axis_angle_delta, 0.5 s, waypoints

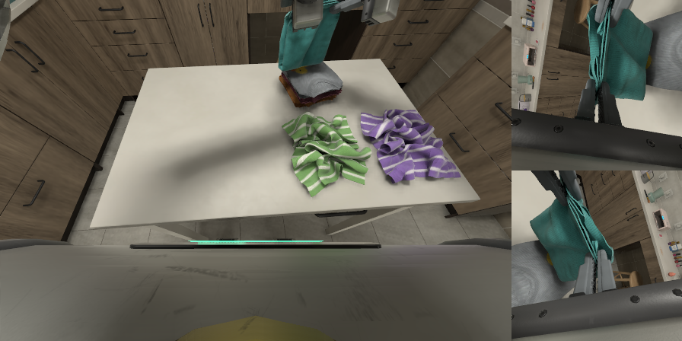R 628 -188 1058, 61 61 -51, 63 1 77, 5. L 599 -97 1059, 80 -9 -59, -60 -12 -79, 6. Base. Head 0 62. Camera 104 0 1227, 47 0 -88, 0 -100 0

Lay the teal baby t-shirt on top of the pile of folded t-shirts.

right position: 4.5 -2.1 -0.6; rotation: 0.33 -0.94 -0.07 5.1; gripper: 0.0
left position: 4.6 -2.0 -0.5; rotation: 0.29 -0.95 -0.08 4.7; gripper: 0.6
base: 0.0 0.0 0.0
